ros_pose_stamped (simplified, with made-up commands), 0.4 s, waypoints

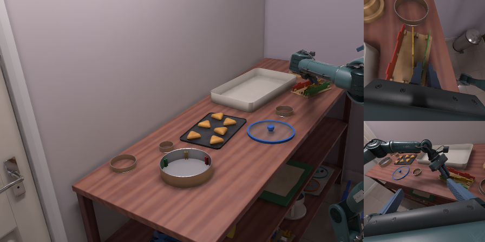R 444 -132 269, 32 83 -45, 91 -40 -9, 110. L 626 -2 76, 15 -57 -81, -97 -24 -1, 14. Base. Camera -1022 1268 864, 86 -26 -44, -33 -94 -7
right_pose: {position: {x: 0.4444, y: -0.1321, z: 0.2695}, orientation: {x: -0.727, y: -0.444, z: -0.416, w: 0.318}}
right_gripper: {position: 0.1100}
left_pose: {position: {x: 0.6256, y: -0.0018, z: 0.0758}, orientation: {x: 0.746, y: -0.588, z: 0.248, w: 0.187}}
left_gripper: {position: 0.0142}
base: {forward: 0.0000, left: 0.0000, turn_left: 0.000}

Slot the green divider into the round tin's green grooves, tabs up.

right_pose: {position: {x: 0.4444, y: -0.1321, z: 0.2693}, orientation: {x: -0.727, y: -0.444, z: -0.416, w: 0.318}}
left_pose: {position: {x: 0.6255, y: -0.0016, z: 0.0501}, orientation: {x: 0.746, y: -0.588, z: 0.248, w: 0.188}}
base: {forward: -0.0002, left: -0.0001, turn_left: 0.000}
